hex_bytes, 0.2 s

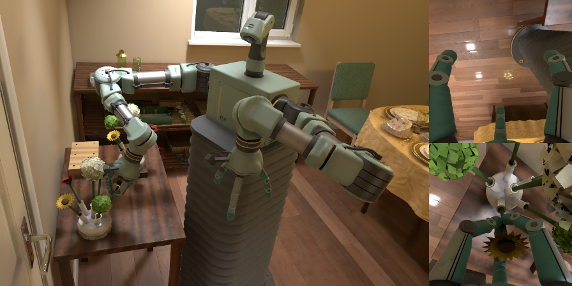R -266 782 953, -37 92 -11, -33 -2 94, 5, tips 0 -6 145, 11 4 145, -12 5 145. L 122 563 717, 0 100 0, -68 0 74, 142, tips 0 82 147, 71 -41 147, -71 -41 147. Base. Camera 940, 5 50 87, 99 -10 0

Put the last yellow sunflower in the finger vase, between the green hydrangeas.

7FD7FD7E5800800800DF180078880084E8308067BC830800800800800800800800000800800800800800800800800800800800800
